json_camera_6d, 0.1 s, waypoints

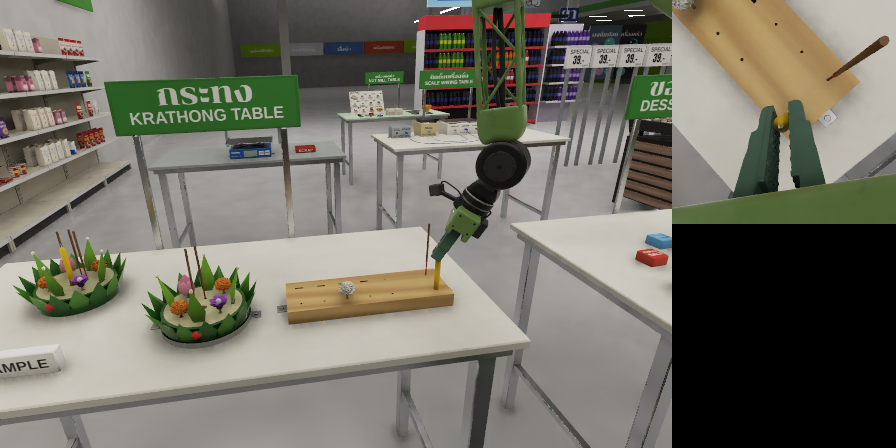R 213 74 854, -41 77 49, 36 -35 86, 11. Base. Camera 490, -3 -93 -36
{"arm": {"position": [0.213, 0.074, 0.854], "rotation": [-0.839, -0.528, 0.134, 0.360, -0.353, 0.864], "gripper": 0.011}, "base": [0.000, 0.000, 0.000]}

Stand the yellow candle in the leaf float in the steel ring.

{"arm": {"position": [0.199, 0.034, 0.837], "rotation": [-0.839, -0.529, 0.126, 0.352, -0.352, 0.868], "gripper": 0.009}, "base": [0.000, 0.000, 0.000]}
